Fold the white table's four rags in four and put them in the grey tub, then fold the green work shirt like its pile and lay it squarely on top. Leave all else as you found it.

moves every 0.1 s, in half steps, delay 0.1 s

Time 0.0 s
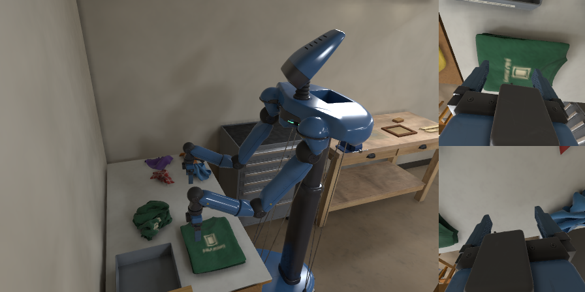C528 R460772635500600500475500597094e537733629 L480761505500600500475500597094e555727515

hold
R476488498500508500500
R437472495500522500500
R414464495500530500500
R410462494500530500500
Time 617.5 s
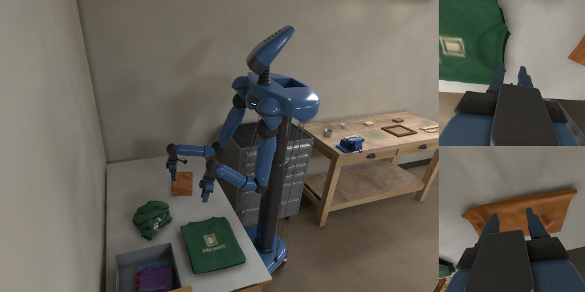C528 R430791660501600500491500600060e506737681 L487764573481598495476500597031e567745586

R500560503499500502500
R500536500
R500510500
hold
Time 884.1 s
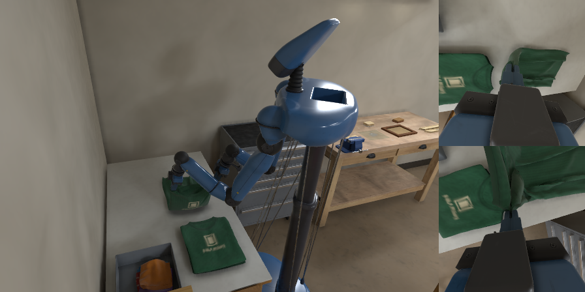C528 R501739579461592504479487597004e581729610 L445739563475595520479475594004e525724529

R503536500e500540500 L500536500e499540502
R502538501e500540500 L500538500e499540502
R500536500e498540499 L500534500e497540500
R500524500e493538497 L500524500e493536502
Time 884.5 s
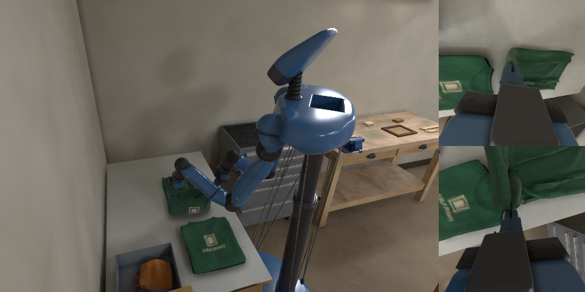C528 R501748579461592504479487597004e581738610 L445748563475595520479475594004e525733529

R500508500 L500510500
hold
hold
hold
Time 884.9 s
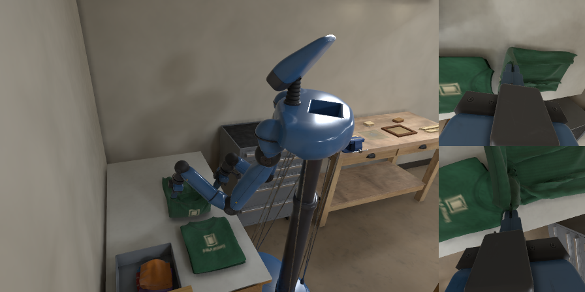C528 R501751579461592504479487597004e580743610 L445751563475595520479475594004e524737530

hold
hold
hold
hold
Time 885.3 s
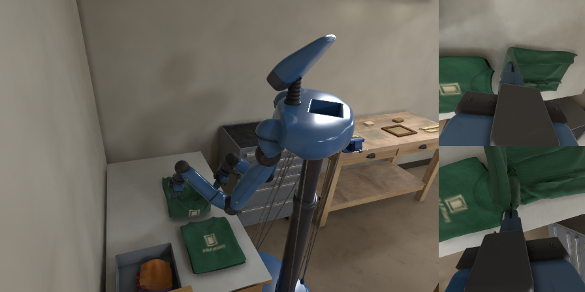C528 R501751579461592504479487597004e580743610 L445751563475595520479475594004e525737530

B503496500
B508490500
B513483500
B519476500
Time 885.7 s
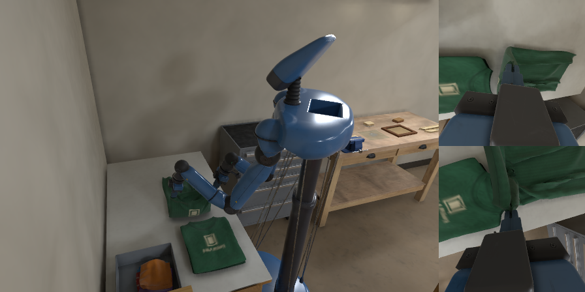C528 R500751582461592505479486597004e580743612 L444751565475595520479474594004e524737532

B524469500
B528464500
B531460500
R502500501 B534456500
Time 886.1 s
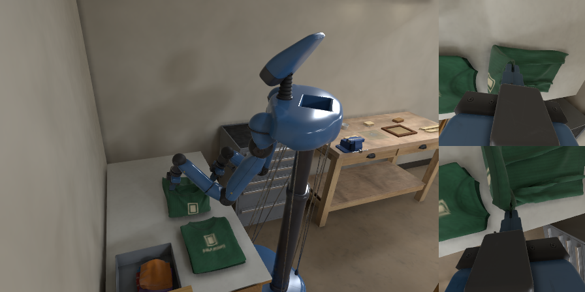C528 R495751600461592504479487597004e575743628 L439751583475595520479475594004e519737548

B535454500
B536454500
B535455500
B534456500
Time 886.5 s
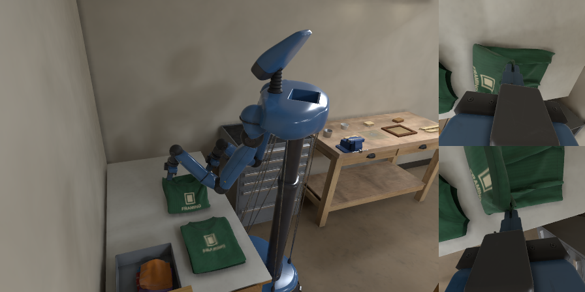C528 R487751625461592504479487597004e567743652 L431751608475595520479475594004e511737572

B532459500
B529463500
B525468500
B520474500
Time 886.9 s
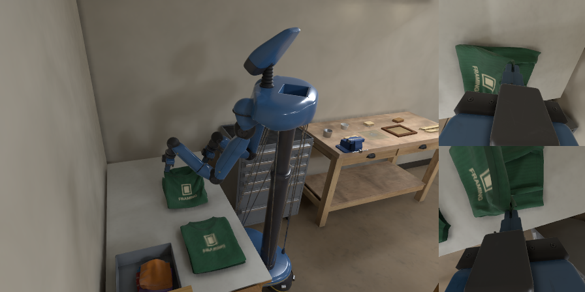C528 R480751646461592504479487597004e560743674 L424752629475595519479475595004e504737594

B515481500
B509488499
hold
hold
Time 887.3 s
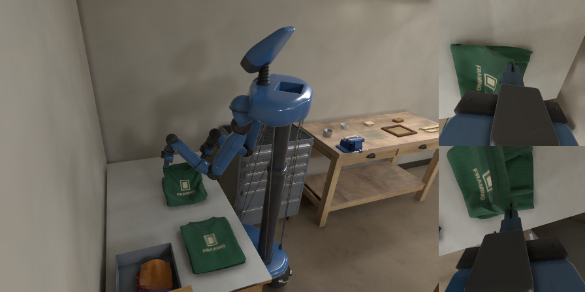C528 R477751656461592504479487597004e557743685 L421752639475595519479475595004e501737605

hold
hold
hold
hold
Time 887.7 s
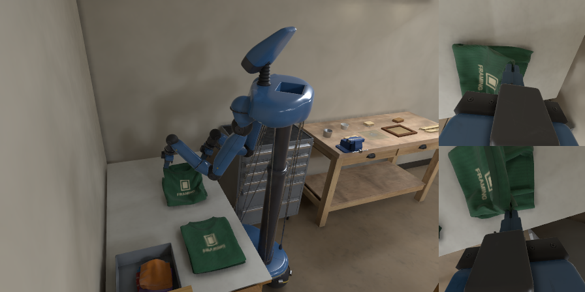C528 R478751654461592504479487597004e557743685 L422751637475595520479475594004e501737605

hold
hold
hold
R497510510496500492500 L497510513494500495500
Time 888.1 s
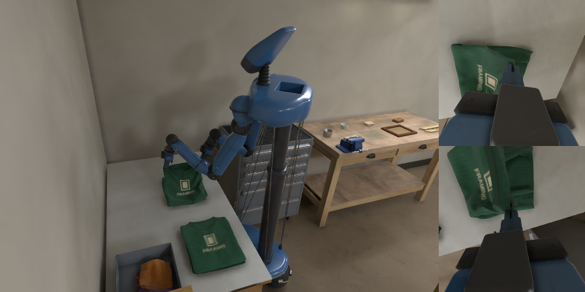C528 R478751655461592504479487597004e557743685 L422751638475595520479475595004e501737605

R494524523493498484500 L492522529485498490500
R492530529491498480500 L489528535483498489500
R492530529489498481500 L489530535483500489500
R493528525489498486500 L490530531483500489500
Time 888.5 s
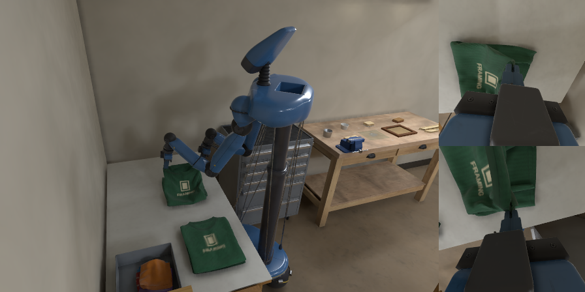C528 R476756659473596498477495597004e555743686 L420756644482598510477486596004e497735609

R494530521489498488500 L491530527483498489500
R495532519492498488500 L493530525486498491500
R496532520493498487500 L493530525488500493500
R495534522493498484500 L493532525489500491500
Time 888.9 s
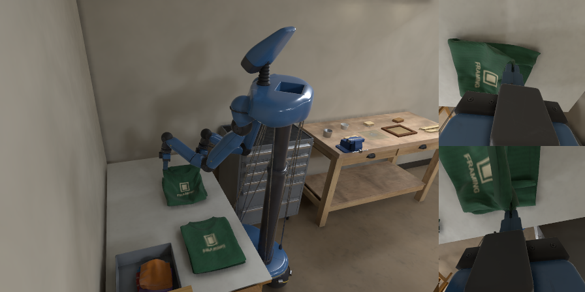C528 R475763664483598491475505597004e554742689 L418764650490599498475500597004e492730616

R495536522492498481500 L493536525489500494500
R495536519491498485500 L493538525491500495500
R496536517492500488500 L492536522491500495500
R497538516492500491500 L495538519489498494500
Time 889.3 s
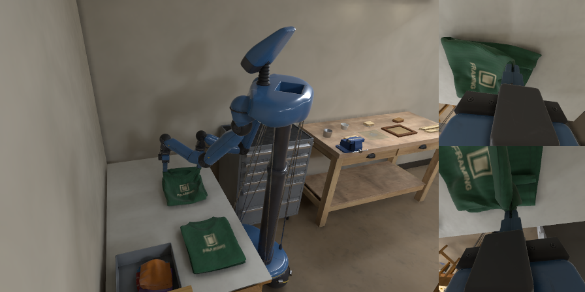C528 R473772669495599484475514596004e551742690 L416772656496599490475509597004e488726621

R499536514492498491500 L496536517491498495500
R501524508 L496522512
hold
L501498498500500500500
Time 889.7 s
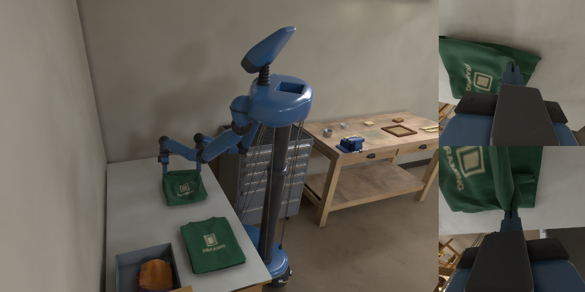C528 R473778671500598480475520595004e550742692 L415778659498599484475515596004e484722625

hold
hold
L500500500
R499504502 L500506500
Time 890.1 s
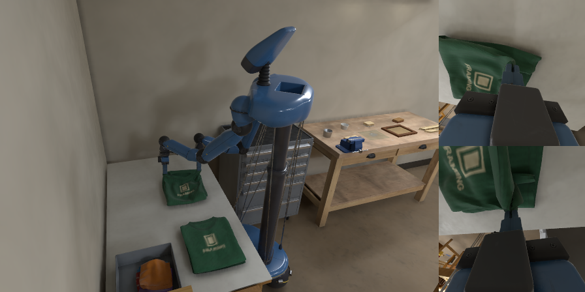C528 R473778671500598480475519595004e550742692 L415778658498599484475515596004e484722625

R500518500e500518500 L500518500e499516502
R500534500e500536500 L500532500e499534502
R500542500e502544501 L500542500e499542502
R500542500e502542501 L500544500e500540500
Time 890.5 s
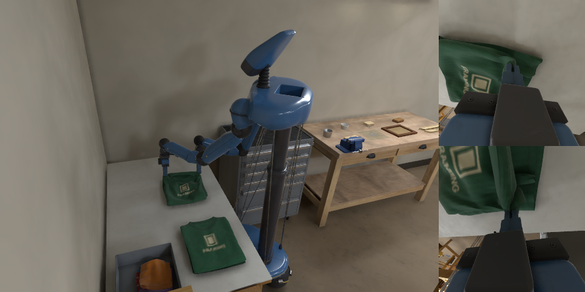C528 R473784671500598480475519595004e550745692 L415783659499599484475515596004e484725625

R500538500e500540500 L500538500e500538500
R501526498e500534500 L500524500e499532502
L500508500
hold
